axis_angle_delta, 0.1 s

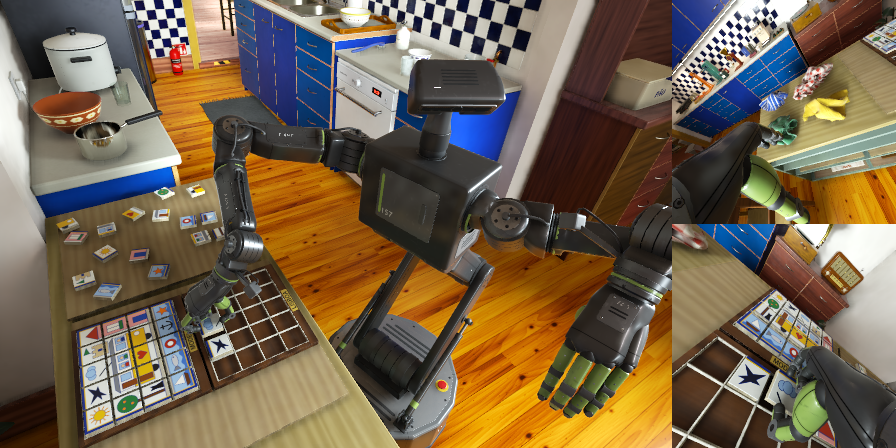R 551 -183 38, -1 -1 -100, 95 -31 0, 27, tips 17 19 107, 16 76 108, 6 45 63, -10 43 56, -21 42 51. L 327 431 310, 0 0 -100, -100 0 0, 96, tips 15 12 123, 21 -106 124, 4 -106 125, -13 -107 122, -28 -104 102. Base. Camera 797 399 813, -59 -52 -62, -68 73 4

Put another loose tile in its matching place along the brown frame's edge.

right position: 0.0 0.0 0.0; gripper: 1.2; thumb: -0.1 1.2 -0.4; index: 0.2 -1.2 -0.5; middle: 0.0 0.1 0.0; ring: -0.1 0.0 0.1; little: 0.0 0.0 0.0
left position: 0.0 0.0 0.0
